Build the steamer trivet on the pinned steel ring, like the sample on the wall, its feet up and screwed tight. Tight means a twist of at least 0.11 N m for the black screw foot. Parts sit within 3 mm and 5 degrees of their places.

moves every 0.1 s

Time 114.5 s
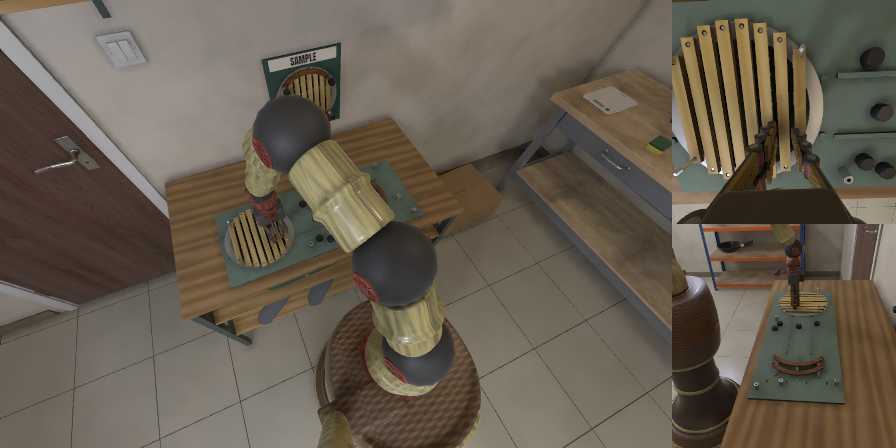C560 R449730370500600500592500538023e488573325

R504478500
R513466506
R525465511500500500506
R537475519
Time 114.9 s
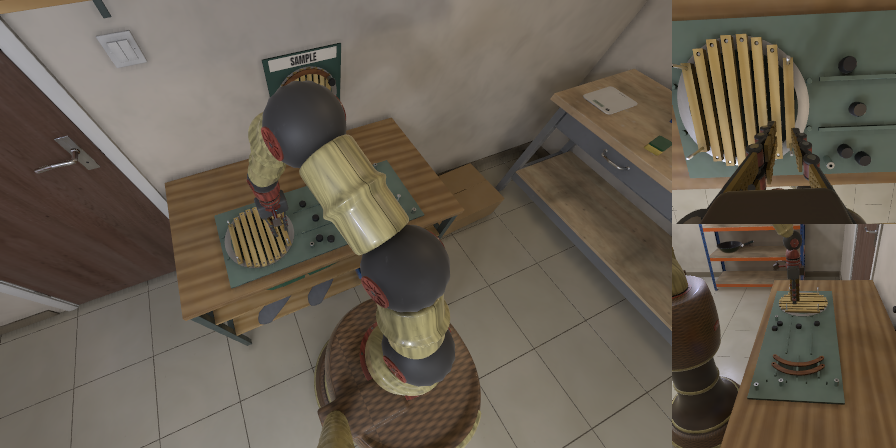C560 R455718372500600500592500539023e495565322

R547489523
R551497526
R551499526
R552499525
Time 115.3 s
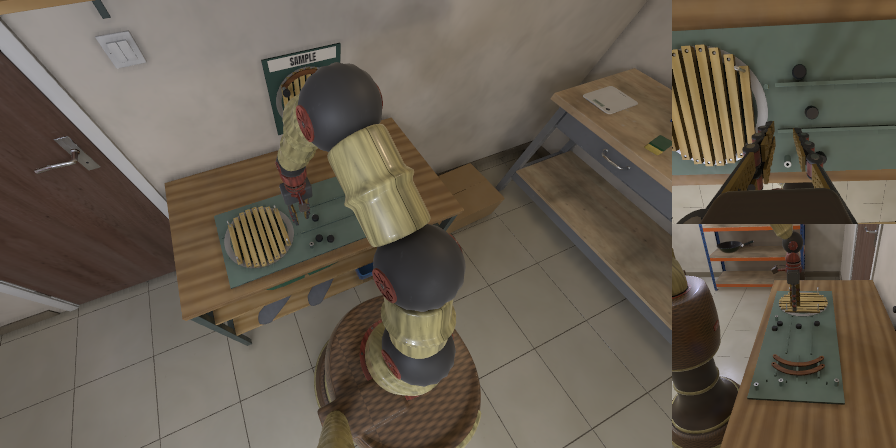C560 R474716382499600499592501538029e506563326

R552498525501501499500
R552498525
R551498525
R552499525
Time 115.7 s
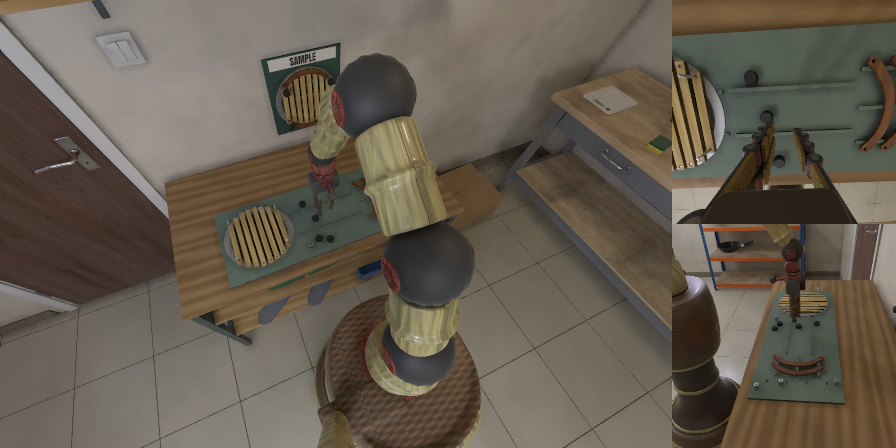C560 R495716393499600500593501538029e517563331

R552499526
R551499526
R551499525
R551498525
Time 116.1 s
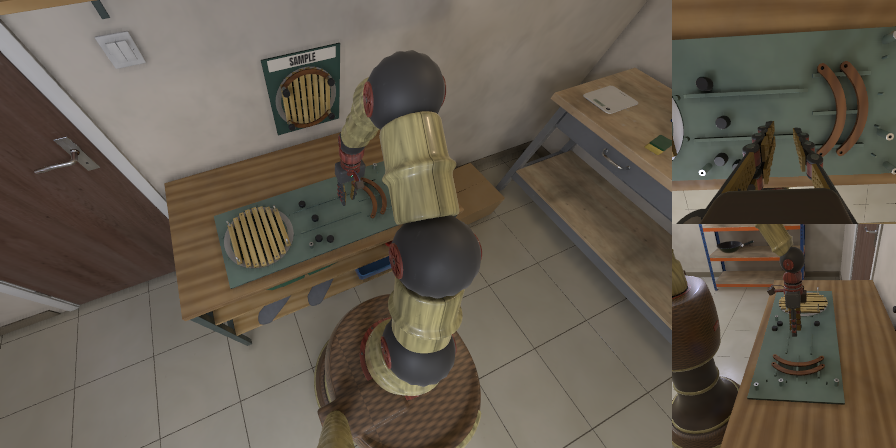C560 R516716404499600500593501538029e528566337

R551499524
R551499525500501499500
R550499525
R548498524
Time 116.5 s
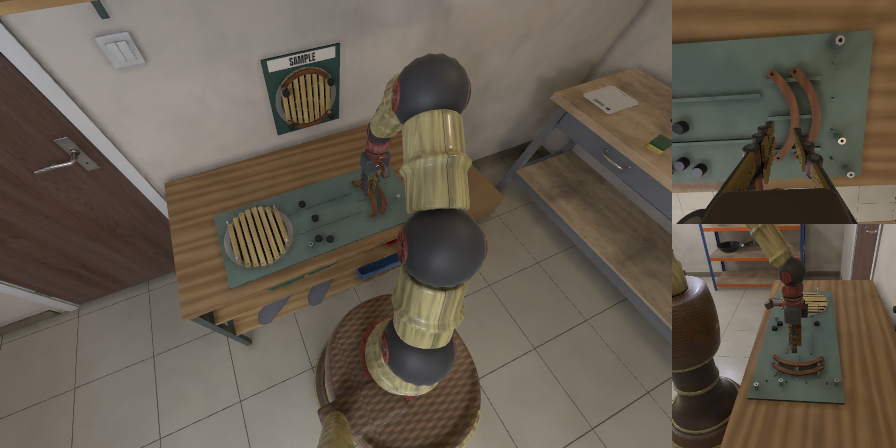C560 R538716414499600499593502537029e539570343

R543499520
R530504514
R516508507
R505507502
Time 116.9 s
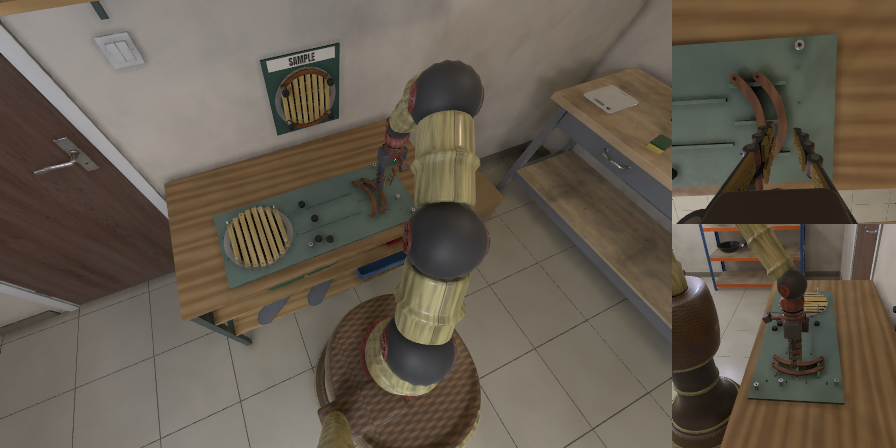C560 R551718421499600499593502537029e545575347

hold
R499498498501500499500
hold
hold
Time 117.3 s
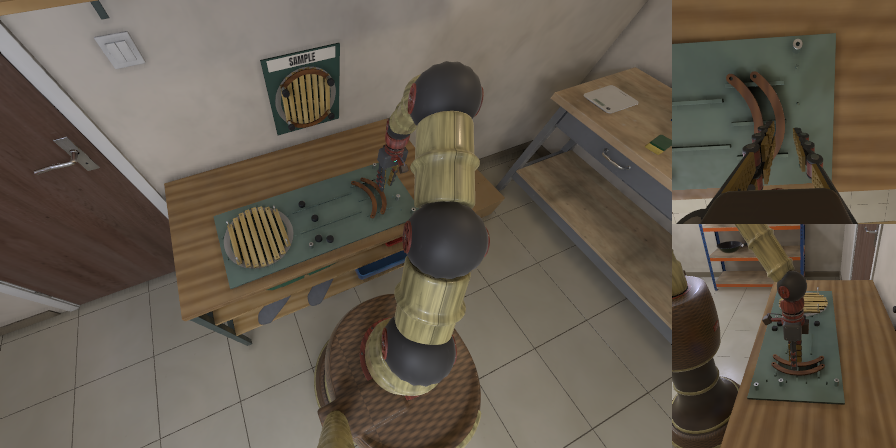C560 R551719421500600500593500537029e546575347

hold
hold
R498498499
hold
hold
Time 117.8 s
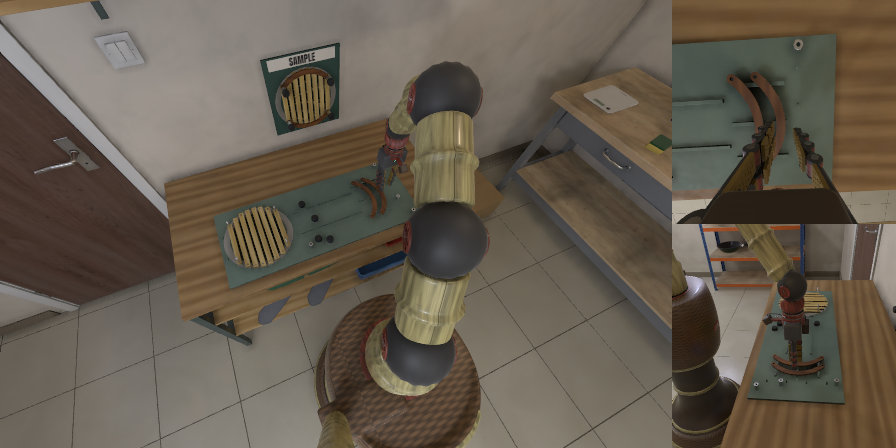C560 R551719421500600500593500537029e545575347

hold
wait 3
R495507499
R492516500500499500500
R494523499
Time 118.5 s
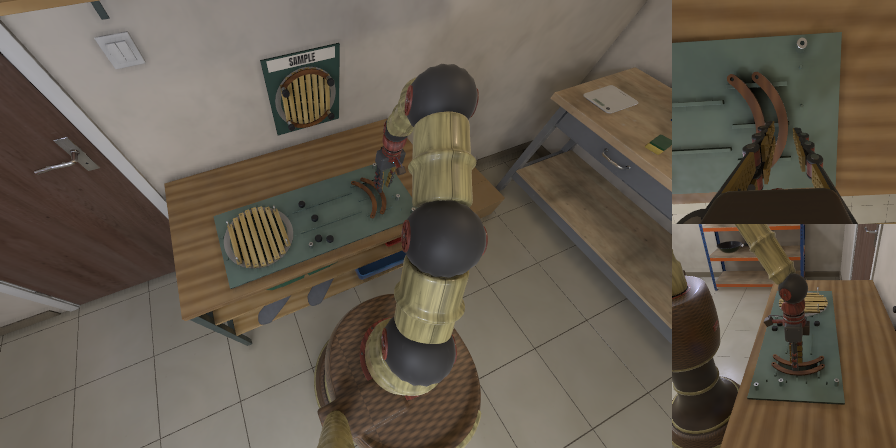C560 R549723421500600500593500537029e545577349

R498521500
R499517499
R500510499
R500504498
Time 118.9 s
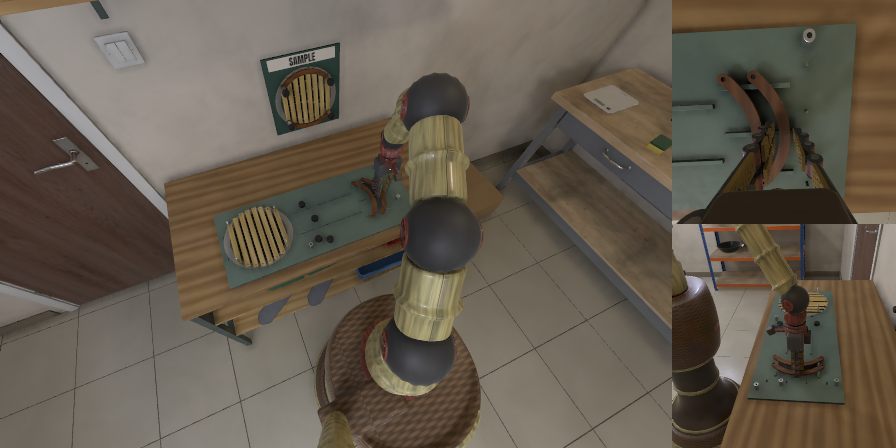C560 R549731421500600500593500538029e545582352

hold
R499499498
hold
R499499498500500500481
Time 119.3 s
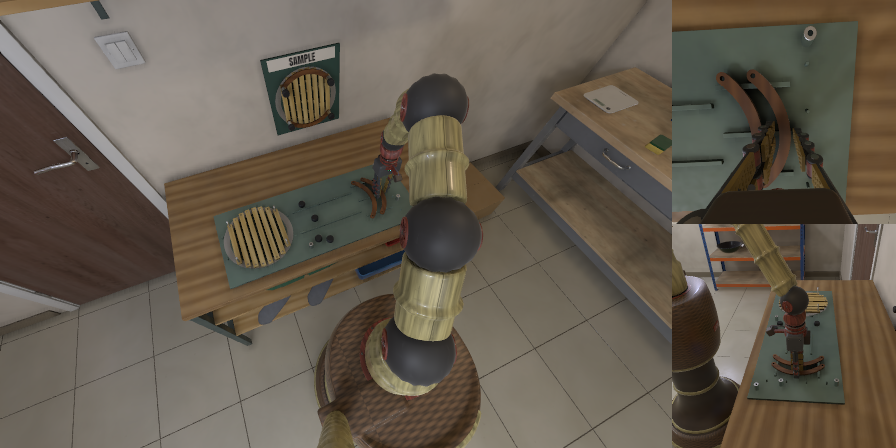C560 R549731421500600500593500538029e545582352

hold
hold
hold
hold
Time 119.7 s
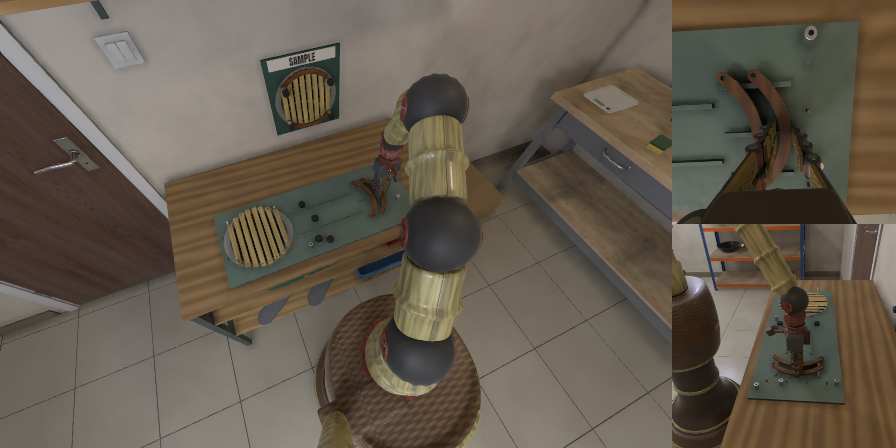C560 R549731421499600500593501537021e545582352

hold
R500498499
hold
hold
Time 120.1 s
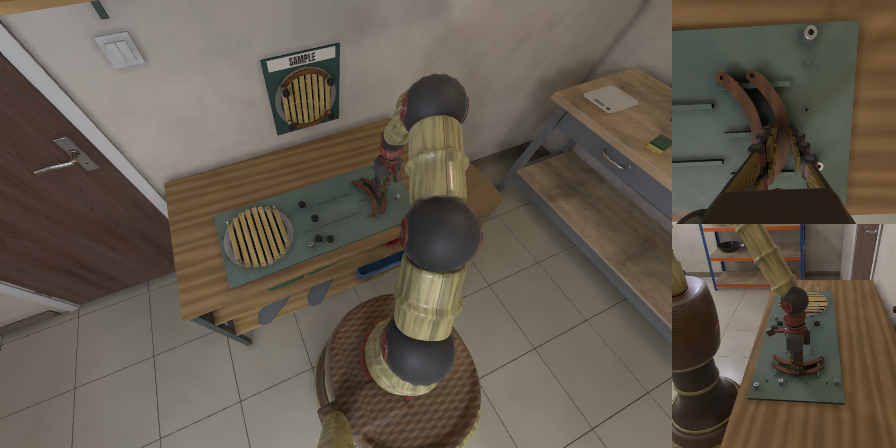C560 R549731421500600500593501538019e545583352

hold
hold
hold
R499488499
R498476499
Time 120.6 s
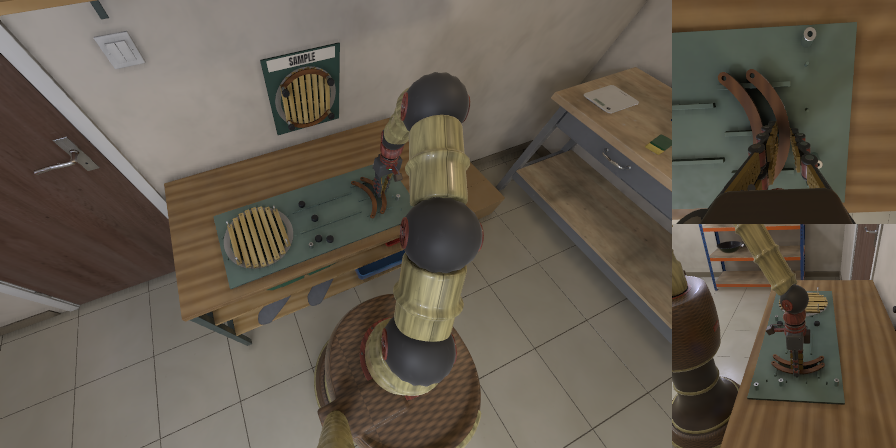C560 R549728421500600500593500538019e545582351

R490465497500498500500
R479463494500494500500
R464472493500489499500
R453486491500484500500
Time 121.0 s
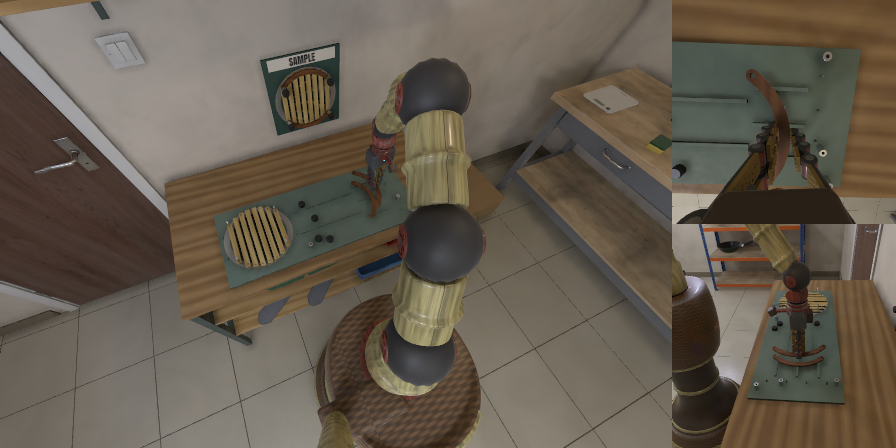C560 R538716420500600500588499548019e540573345

R447496490500482500500
R445498490500481500500
R444498489500481500500
R444498488499481501500
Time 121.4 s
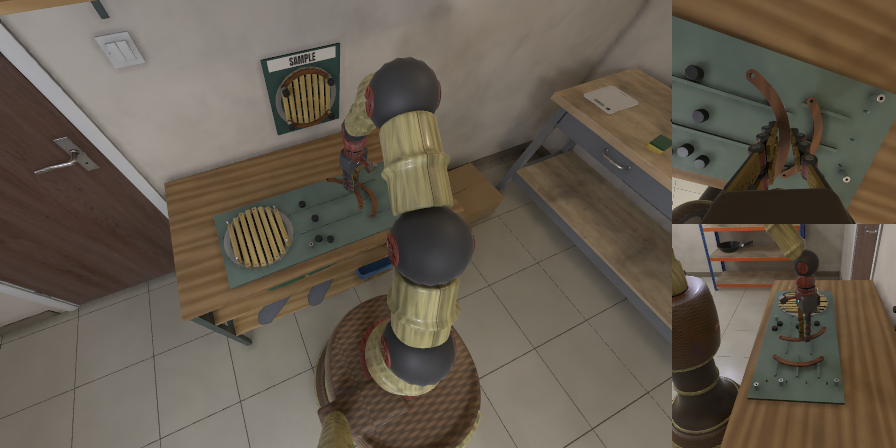C560 R515716415501600500571499570019e528571343

R444498487499482501500
R445498488500482501500
R445498489500481501500
R445498489500481501500
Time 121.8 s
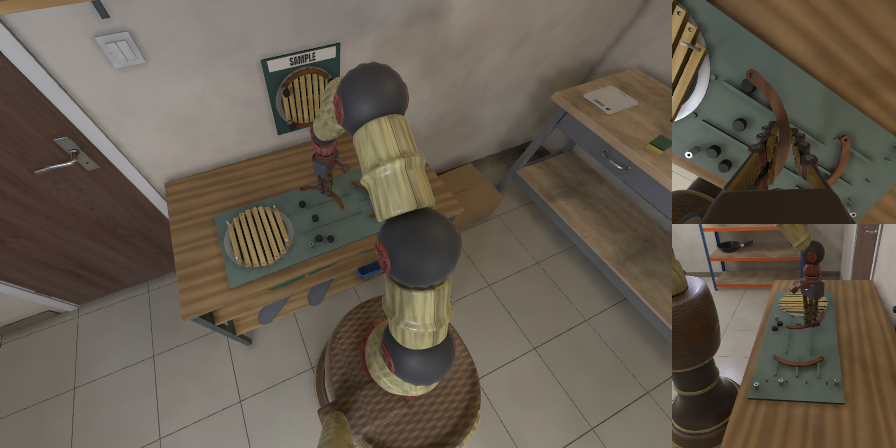C560 R492716411501600500549500587019e516571340

R445499489500482501500
R445499489500482501500
R445498489500481501500
R445498489500481501500
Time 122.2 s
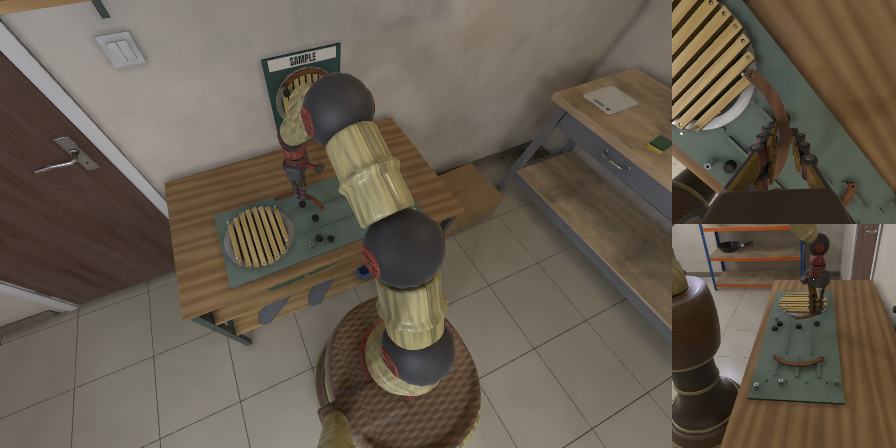C560 R468716406501600500523500597019e504574338

R445498490500482501500
R446498489500482501500
R446498489500482501500
R446498489500482501500
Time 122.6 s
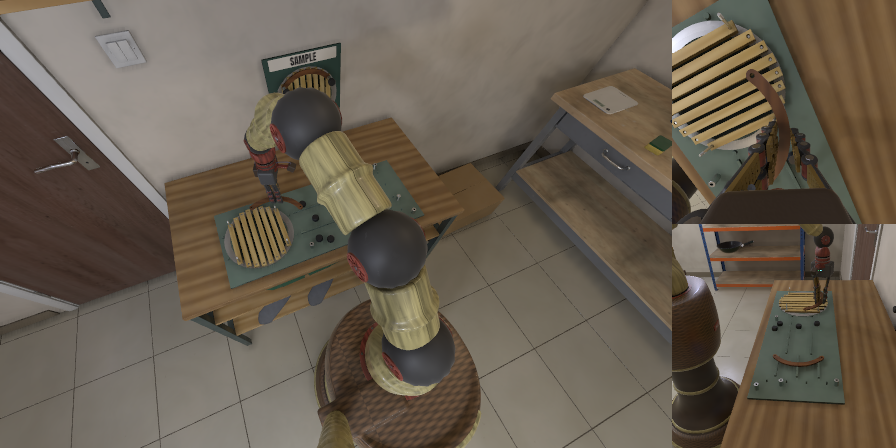C560 R445716402501600500497500600019e492578336

R446498490500481501500
R447498489500481501500
R449498490500483501500
R454499490500485501500
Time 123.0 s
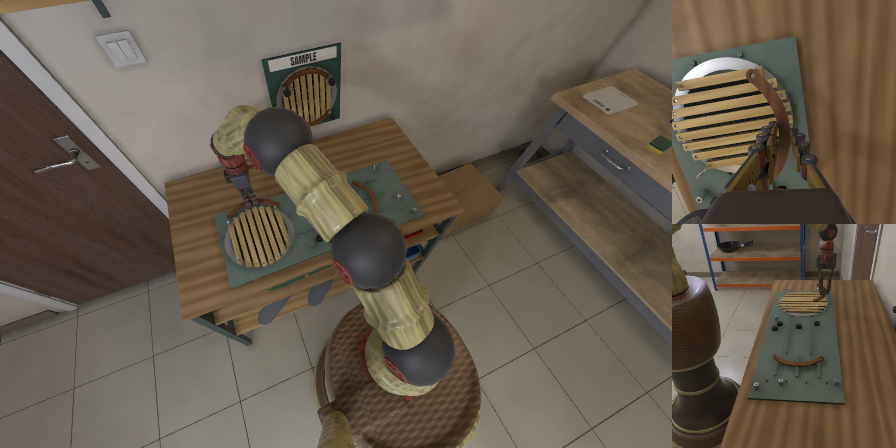C560 R422716398501600500471501596019e481585334

R467501493500488501500
R481503496500493501500
R493502498500497501500
hold
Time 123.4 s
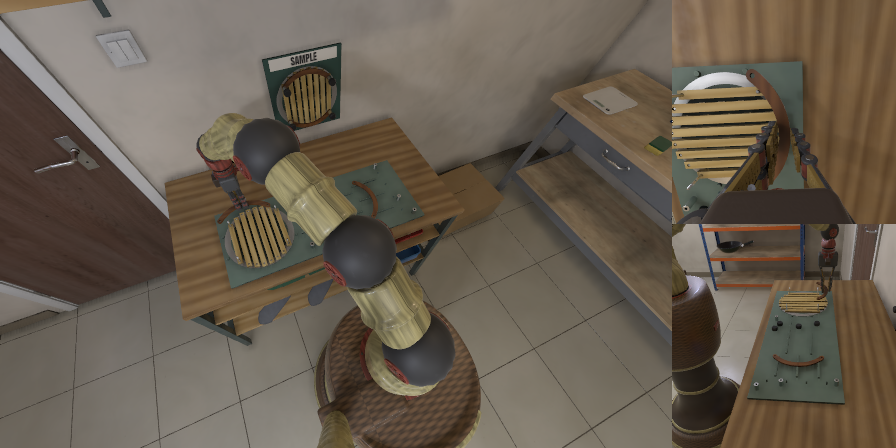C560 R415717397501600500462501592019e475589333

R501497499501500501500
hold
hold
hold
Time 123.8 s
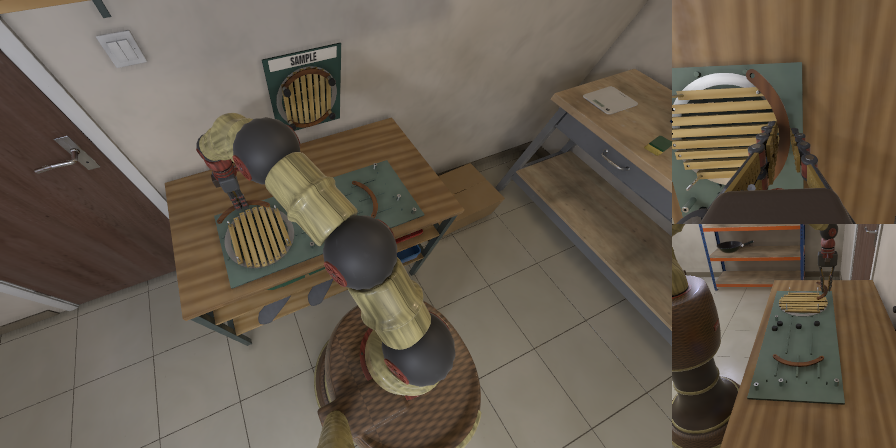C560 R414717397500600500462500592019e475589333

hold
R503498500
R504498500
hold
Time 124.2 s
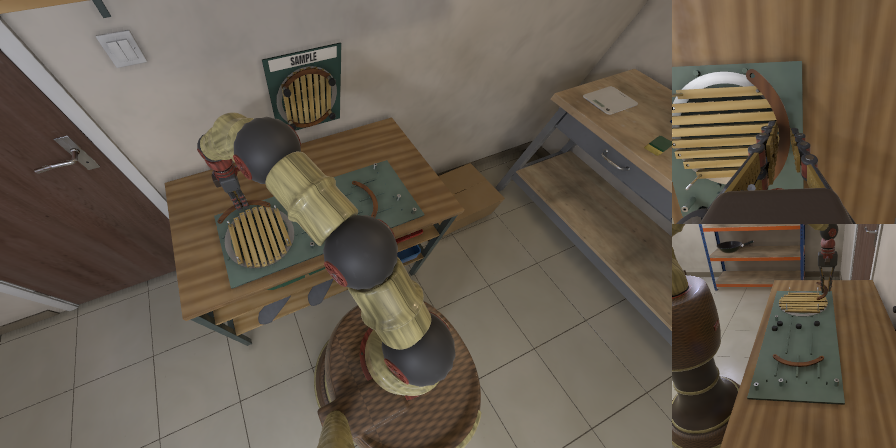C560 R415717397500600500462500592019e476589333

hold
hold
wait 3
R507499502
R513501505
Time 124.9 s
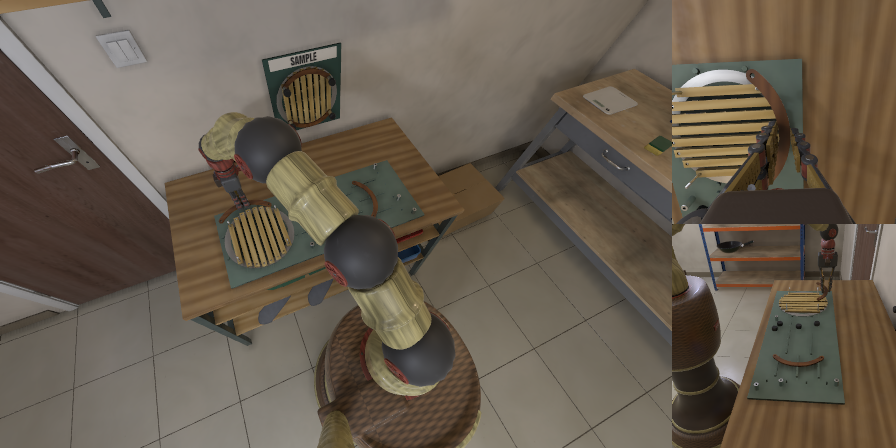C560 R417718398500600500462500592019e476589333

R514502505
R511502504
R506503502
R503504500
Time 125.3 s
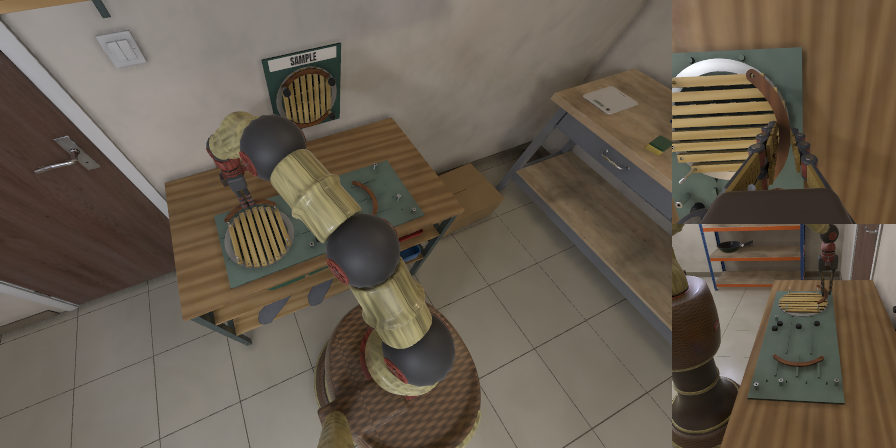C560 R420720399500600500462500592019e477589334

R501504499
R501503499
hold
hold
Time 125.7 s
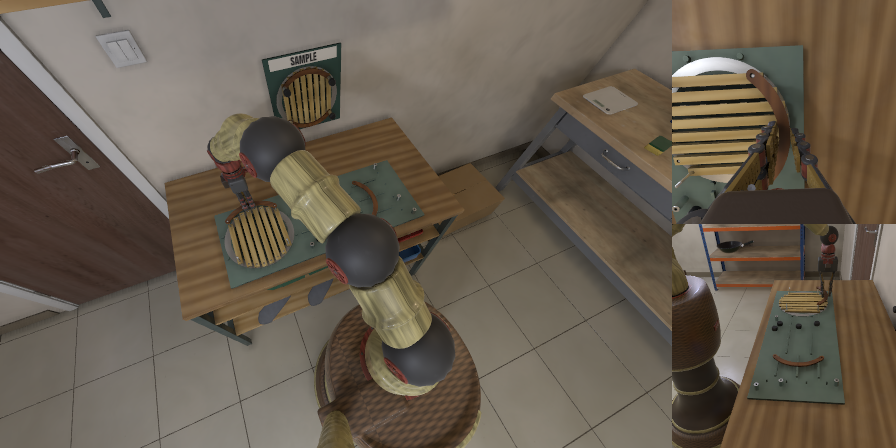C560 R420721399500600500462500592019e477590335

hold
hold
R501505499
R501511499
R501515499
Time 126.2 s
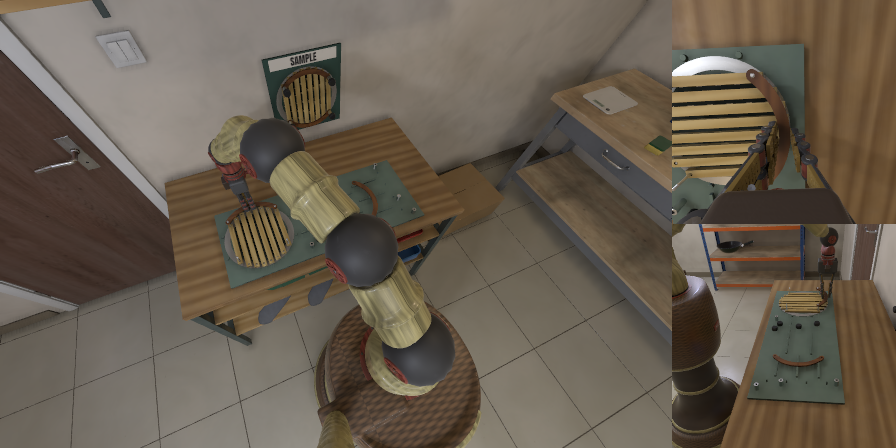C560 R420724399500600500462500593019e476592336

R501513500
R502510499
R502506499
Re495507506
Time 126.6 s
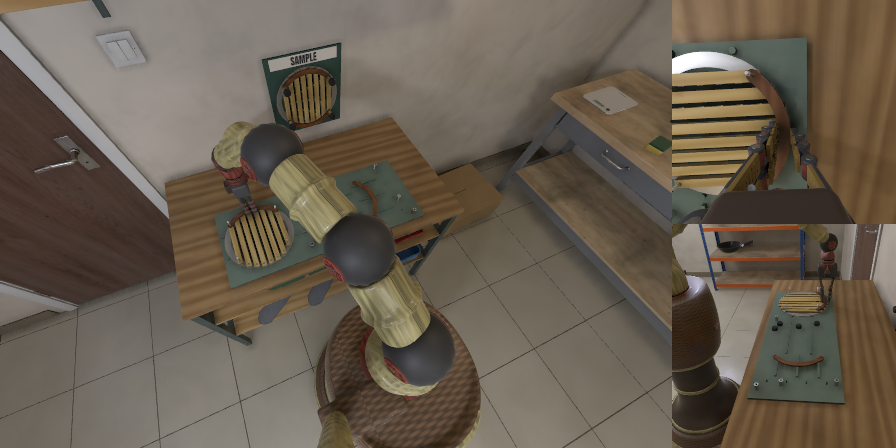C560 R420729399500600500462500592019e476595336

hold
R501498500
hold
R501498500500500500510
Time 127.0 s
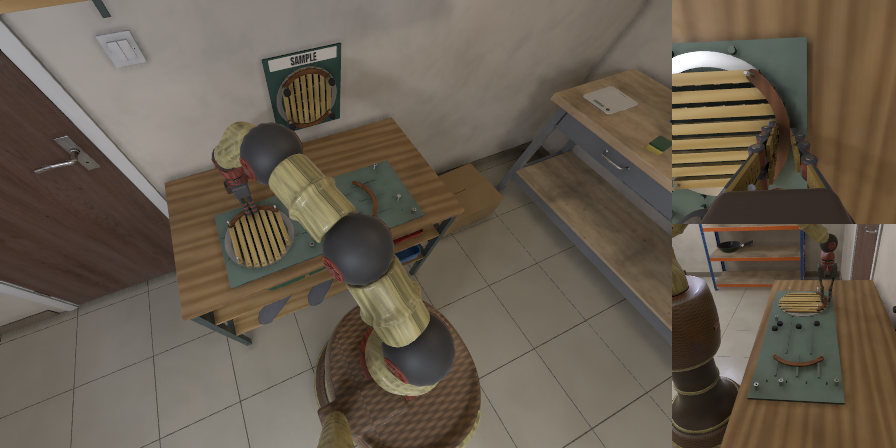C560 R420729399500600500462500592019e476595337

hold
R501498499
hold
hold
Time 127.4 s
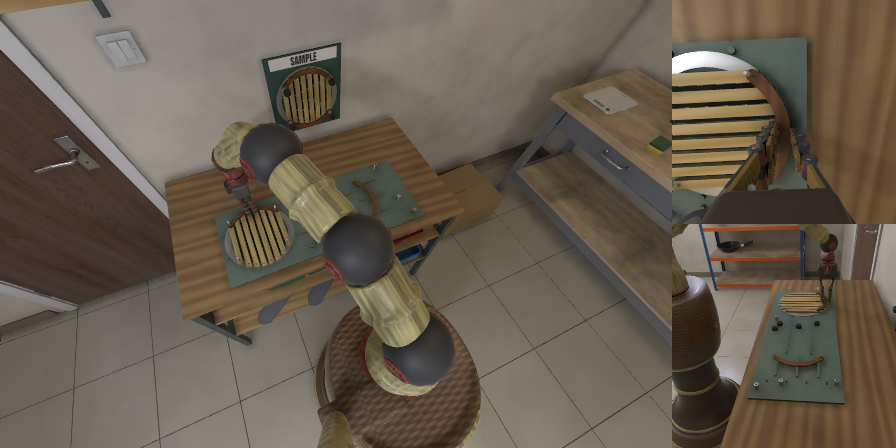C560 R420729399500600500462500592021e475595337

hold
hold
hold
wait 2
R502488499
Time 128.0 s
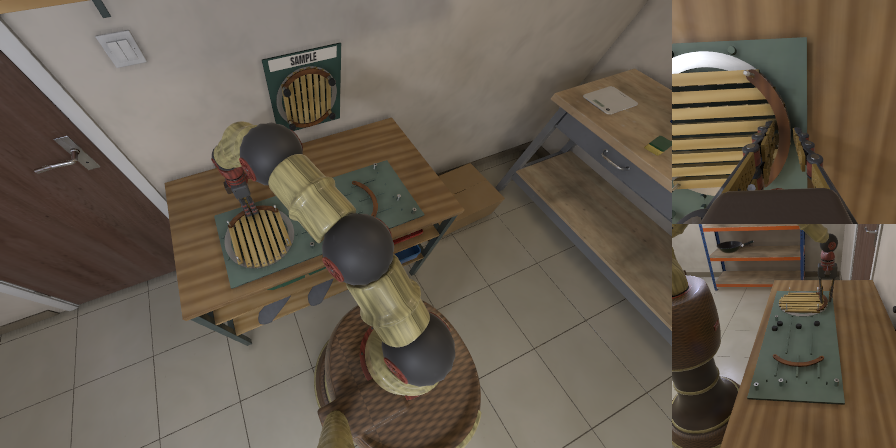C560 R420729399500600500462500592029e475595337

R504478500500501500500
R511468501500503501500
R521466502500506500500
R533474505500511500500
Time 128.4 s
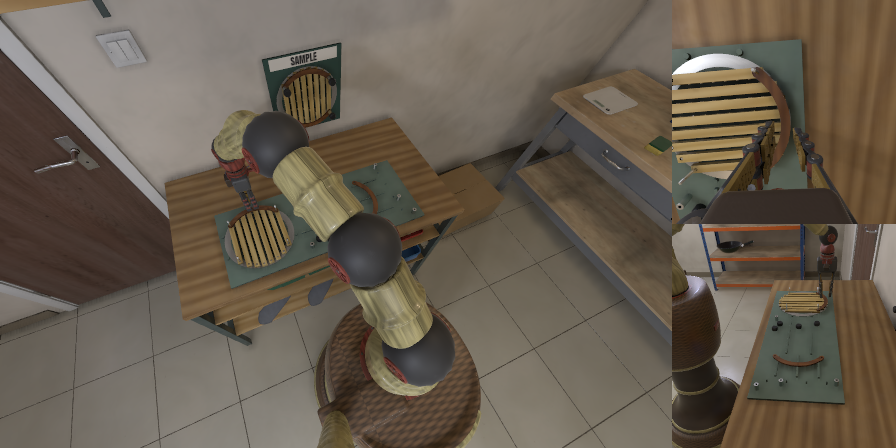C560 R424719400500600501466499594029e480586335

R542487506499516500500
R548496506499519500500
R550497508500519500500
R551498507500519499500
